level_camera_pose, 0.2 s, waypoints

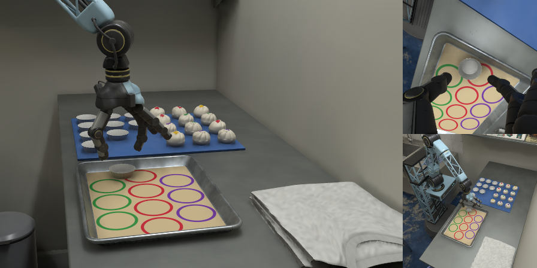R -192 441 1272, 3 100 2, 76 -3 64, 78, tips 0 -52 176, 30 125 157, 0 50 178, -30 125 157. Base. Camera 523, 1 30 95, 100 -3 0
R452610568503600502576497564078t500500500i500500500m500500500r500500500 B500500500

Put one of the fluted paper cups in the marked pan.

R452616568503600502576497564078
